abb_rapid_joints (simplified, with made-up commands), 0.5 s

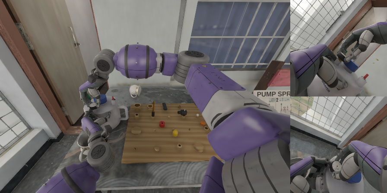R joints 140 52 -99 96 87 -57 21, 615 -187 176, 0 0 -100, 90 43 0, 30, tips 15 24 125, 24 69 125, 6 67 125, -10 43 55. L joints 86 3 -80 91 -38 -66 160, 593 -201 132, 60 -79 -13, -80 -57 -20, 42, tips 16 -7 124, 15 -86 125, 6 -44 74, -10 -40 66. Torso joints 287. Base. Head -48 31. Camera 182 -67 442, 58 -64 -51, -74 -67 0
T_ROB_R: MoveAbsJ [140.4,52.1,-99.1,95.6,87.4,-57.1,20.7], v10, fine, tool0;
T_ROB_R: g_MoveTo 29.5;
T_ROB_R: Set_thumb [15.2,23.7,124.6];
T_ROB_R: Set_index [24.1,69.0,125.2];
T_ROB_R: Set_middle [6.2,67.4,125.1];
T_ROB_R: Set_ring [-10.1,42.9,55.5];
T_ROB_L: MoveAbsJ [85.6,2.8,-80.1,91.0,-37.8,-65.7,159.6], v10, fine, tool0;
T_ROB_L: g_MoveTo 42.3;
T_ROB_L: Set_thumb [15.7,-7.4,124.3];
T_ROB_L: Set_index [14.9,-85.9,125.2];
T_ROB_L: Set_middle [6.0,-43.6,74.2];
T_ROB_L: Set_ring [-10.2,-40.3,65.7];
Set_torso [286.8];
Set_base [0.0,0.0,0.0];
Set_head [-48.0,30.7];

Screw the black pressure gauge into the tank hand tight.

T_ROB_R: MoveAbsJ [141.2,51.5,-99.9,97.5,82.6,-58.5,30.3], v20, fine, tool0;
T_ROB_R: g_MoveTo 14.1;
T_ROB_R: Set_thumb [24.9,48.4,117.3];
T_ROB_R: Set_index [21.9,57.2,122.1];
T_ROB_R: Set_middle [5.9,57.3,121.3];
T_ROB_R: Set_ring [-10.1,42.9,55.4];
T_ROB_L: MoveAbsJ [85.4,2.4,-80.0,90.6,-37.5,-66.1,159.7], v10, fine, tool0;
T_ROB_L: g_MoveTo 26.8;
T_ROB_L: Set_thumb [18.8,-11.6,124.2];
T_ROB_L: Set_index [13.9,-78.9,125.2];
T_ROB_L: Set_middle [6.0,-43.6,74.3];
T_ROB_L: Set_ring [-10.2,-40.2,65.8];
Set_base [0.1,-0.1,0.0];
Set_head [-47.9,30.7];
